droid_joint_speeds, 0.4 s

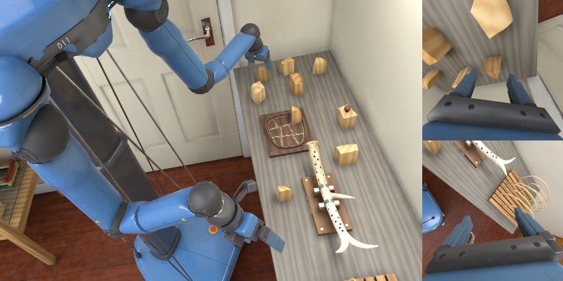R joints -11 -3 130 0 -96 109, 481 -134 283, 50 10 -86, 86 -15 49, 94. L joints 76 13 81 -2 -77 11, 196 706 105, 4 29 -96, -100 6 -3, 66. Torso joints 815. Base. Camera 627 -450 1130, -36 53 -77, 91 38 -17

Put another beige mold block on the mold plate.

[-0.01, 0.00, 0.00, -0.01, 0.00, 0.01, 0.00, 0.00, 0.05, -0.15, 0.00, 0.10, 0.00, 0.37, 0.000, 0.000, 0.000, 0.000]
